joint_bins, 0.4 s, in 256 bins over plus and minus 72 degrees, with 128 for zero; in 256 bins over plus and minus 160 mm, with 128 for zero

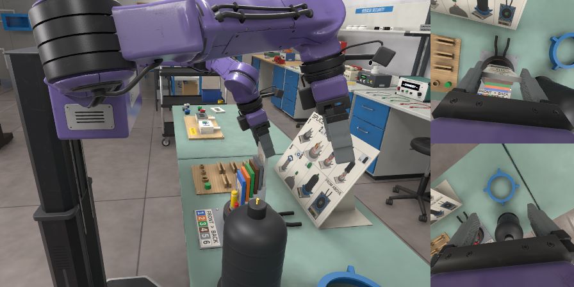R joints 143 71 46 103 63 96 18, 532 -416 395, 32 -12 -94, -35 -94 0, 94. L joints 89 1 86 85 35 102 57, 499 -109 260, 38 1 -92, 3 -100 1, 71. Torso joints 835. Base. Camera 250 -860 583, 13 92 -38, 99 -13 2

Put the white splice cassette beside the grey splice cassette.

128 128 128 128 128 128 128 255 124 127 125 127 126 125 130 165 128 128 128 128
